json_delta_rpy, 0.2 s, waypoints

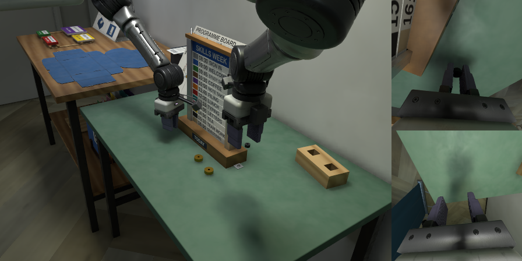R 353 -312 940, 0 0 -100, 100 0 0, 44. L 381 100 770, 0 0 -100, -92 -38 0, 17. Camera -94 -813 1337, 46 73 -50, 85 -53 1

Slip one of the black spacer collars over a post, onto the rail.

{"right": {"position": {"x": 0.0, "y": 0.3, "z": 0.0}, "rotation": {"roll": 0.1, "pitch": 0.0, "yaw": 0.0}}, "left": {"position": {"x": 0.6, "y": 0.9, "z": 57.0}, "rotation": {"roll": 0.0, "pitch": 0.2, "yaw": 0.0}, "grip": 0.00}}
